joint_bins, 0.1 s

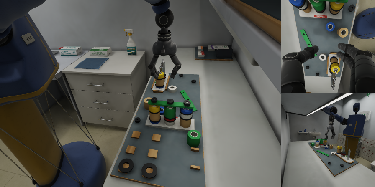R joints 114 33 -119 104 -70 15 4, 767 -176 203, 0 0 -100, -91 41 0, 58, tips 0 -41 177, 15 39 178, -15 39 178. Torso joints 703. Camera 561 -896 600, 9 82 -56, 98 -16 -8

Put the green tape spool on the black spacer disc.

130 135 125 130 127 128 122 97 128 128 128 128 128 128 128 128 128 127
